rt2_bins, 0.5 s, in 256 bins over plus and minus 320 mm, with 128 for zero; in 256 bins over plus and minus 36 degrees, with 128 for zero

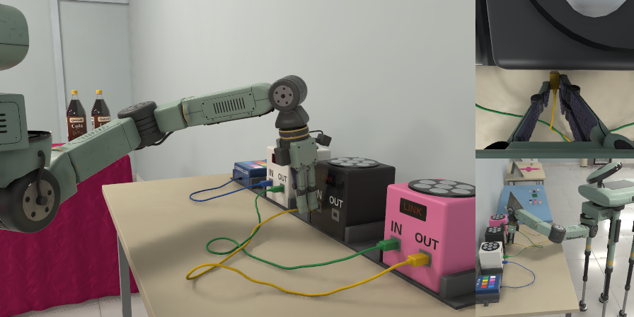R 752 -219 71, 18 -7 -98, -38 -93 0, 16. Base. Camera 8 -753 340, 70 69 -18, 71 -71 0

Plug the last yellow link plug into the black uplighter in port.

0 132 126 128 128 128 128 255 128 128 128
